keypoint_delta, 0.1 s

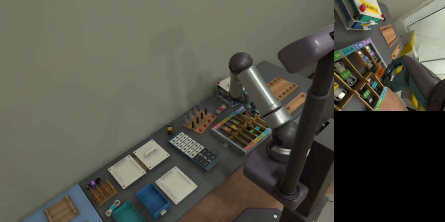R 386 1161 1223, 30 93 -22, 63 -2 77, 22, tips 15 29 124, 23 66 125, 6 66 125, -10 42 56, -22 42 51. Base. Camera 1298, -8 66 74, 99 12 0

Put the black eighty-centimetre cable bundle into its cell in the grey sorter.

R499499499510501512491501489t503526491i498487496m500487495r500500500l500500500 B482556500
